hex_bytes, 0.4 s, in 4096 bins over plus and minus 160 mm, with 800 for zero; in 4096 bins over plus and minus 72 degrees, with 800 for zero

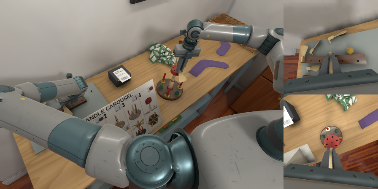R 279 651 673, 0 100 -1, 99 0 14, 11. L -390 827 512, -54 84 10, 66 35 66, 11. Base. Camera 885, 7 80 59, 100 -9 0

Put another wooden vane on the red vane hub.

80180186A800800800CC8800800800800800800FFF800800800
